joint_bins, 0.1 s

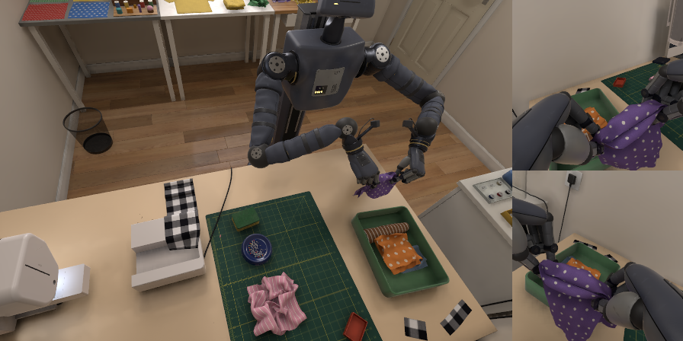R joints 54 23 -56 119 26 -87 70, 523 13 944, 16 32 -93, 98 8 19, 0, tips 17 58 121, 15 72 125, 6 45 63, -10 43 56, -22 42 51. L joints 53 54 -54 118 56 -49 58, 544 107 947, 8 -55 -83, -97 16 -20, 0, tips 7 -40 124, 17 -50 125, 6 -45 62, -10 -43 56, -22 -42 51. Torso joints 628. Base. Camera 874 -573 1677, -54 23 -81, 28 96 8

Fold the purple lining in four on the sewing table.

127 128 128 131 129 124 129 0 128 128 128 128 128 128 128 128 128 128 128 128 128 128 128 127 130 128 130 131 128 129 0 128 128 128 128 128 128 128 128 128 128 128 128 128 128 128 128 128 128 128
